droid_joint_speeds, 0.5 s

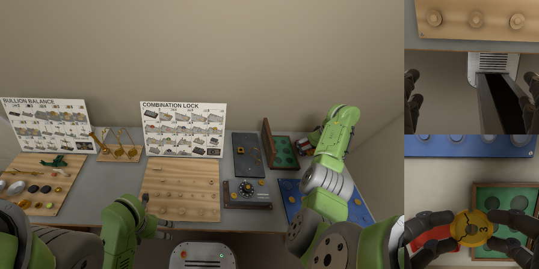R joints 33 26 36 36 138 122 13, 536 -492 112, 1 -1 -100, -3 100 -1, 36, tips 18 -27 130, 18 25 130, -18 26 131, -18 -25 130. L joints -6 -48 18 147 111 159 -154, 184 192 120, 0 -1 -100, 0 -100 1, 126, tips 18 74 147, 18 -74 147, -18 -74 147, -18 74 147. Torso joints 786. Base. Camera 97 11 796, 61 1 -79, 2 -100 1

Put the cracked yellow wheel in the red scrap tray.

[-0.01, -0.13, 0.13, 0.08, -0.06, 0.09, -0.04, 0.84, 0.000, 0.000, 0.000, 0.000, 0.000, 0.000, 0.000, 0.000, 0.000, 0.000, 0.000, 0.000, 0.13, 0.00, -0.10, 0.09, 0.12, -0.11, -0.03, 0.00, 0.000, 0.000, 0.000, 0.000, 0.000, 0.000, 0.000, 0.000, 0.000, 0.000, 0.000, 0.000, 0.000, 0.151, -0.164, 0.004]
